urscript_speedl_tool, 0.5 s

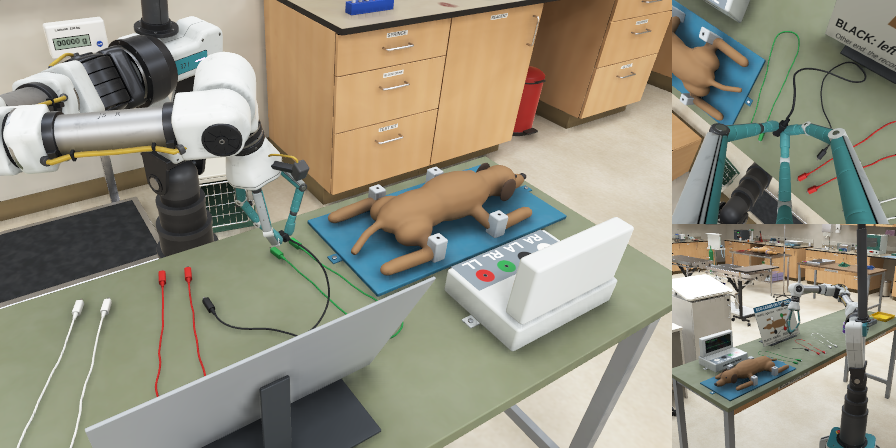R -74 568 746, 20 96 21, -80 28 -53, 5, tips 0 -15 198, 3 5 197, -5 4 198. Base. Camera 728, 2 59 81, 100 -3 0

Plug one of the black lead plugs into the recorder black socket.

speedl(in_tool([0.115, -0.244, 0.023, 0.13, 0.68, -0.53]), a=5)
rq_move(207)
set_thumb([0.000, 0.004, -0.002])
set_index([-0.006, -0.004, -0.006])
set_middle([0.007, -0.004, -0.006])
set_base([0.000, 0.000, 0.000])
